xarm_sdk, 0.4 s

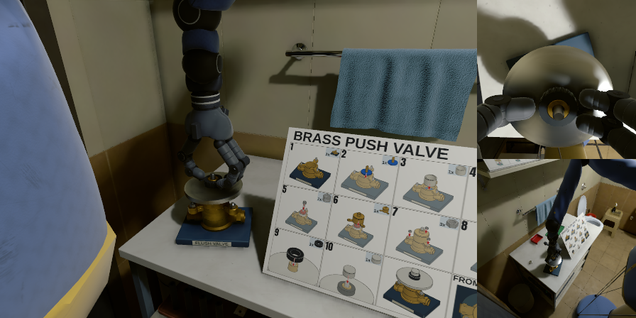R 628 24 931, -1 0 -100, -12 -99 0, 45, tips 0 -35 159, 15 33 160, -15 33 160. Camera 69 -281 1276, 84 36 -42, 37 -93 -4
arm.set_servo_cartesian([627.9, 23.9, 931.2, 179.8, 0.5, -6.9])
arm.set_gripper_position(253)
arm.move_thumb(0.0, -34.6, 158.7)
arm.move_index(15.2, 33.4, 159.9)
arm.move_middle(-15.2, 33.1, 160.0)

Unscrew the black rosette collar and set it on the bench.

arm.set_servo_cartesian([629.1, 22.2, 930.2, 179.7, 0.2, -53.4])
arm.move_thumb(0.0, -34.5, 158.7)
arm.move_index(15.2, 33.5, 159.8)
arm.move_middle(-15.2, 33.4, 159.7)
